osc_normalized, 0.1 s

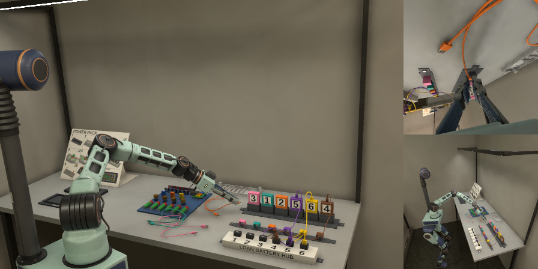R 744 -45 911, 53 -59 -61, 75 67 0, 9. Base. Camera -566 -1004 1644, 73 63 -26, 64 -77 -6

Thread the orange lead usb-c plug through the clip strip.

[0.007, 0.032, 0.153, -0.025, -0.023, 0.052, 1.00, 0.000, 0.000, 0.000]
